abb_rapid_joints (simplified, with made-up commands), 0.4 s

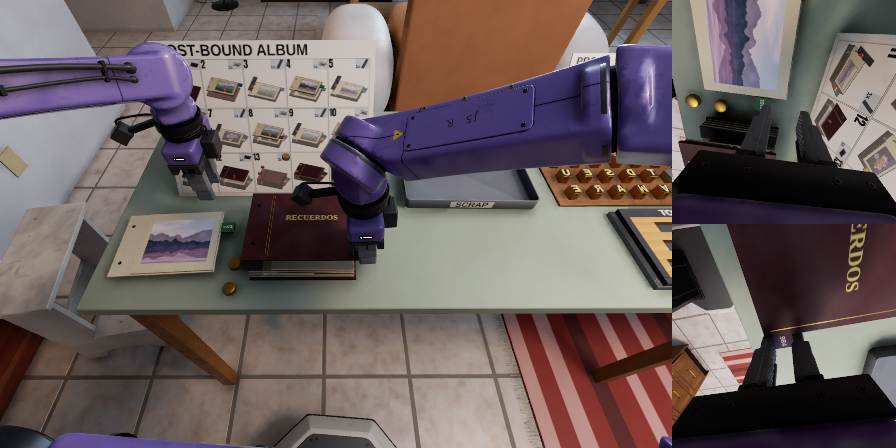R joints 134 9 52 105 107 77 -46, 421 -26 79, 1 -11 -99, 100 8 0, 23. L joints 139 40 34 97 -31 -82 -30, 526 271 102, 0 0 -100, 100 8 0, 33. Torso joints 658. Base. Head 4 53. Camera 124 5 545, 60 4 -80, 7 -100 0
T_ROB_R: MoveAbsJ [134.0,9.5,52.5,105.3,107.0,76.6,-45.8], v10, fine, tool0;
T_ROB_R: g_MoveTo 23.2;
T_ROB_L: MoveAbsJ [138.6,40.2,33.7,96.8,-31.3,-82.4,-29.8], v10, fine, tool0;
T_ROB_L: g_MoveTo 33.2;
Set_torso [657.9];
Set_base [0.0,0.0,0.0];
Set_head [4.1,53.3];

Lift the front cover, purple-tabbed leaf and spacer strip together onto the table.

T_ROB_R: MoveAbsJ [134.8,11.4,51.9,106.8,106.6,76.2,-46.3], v20, fine, tool0;
T_ROB_R: g_MoveTo 13.0;
T_ROB_L: MoveAbsJ [138.6,40.2,33.7,96.9,-31.4,-82.4,-29.7], v10, fine, tool0;
Set_head [4.1,53.2];
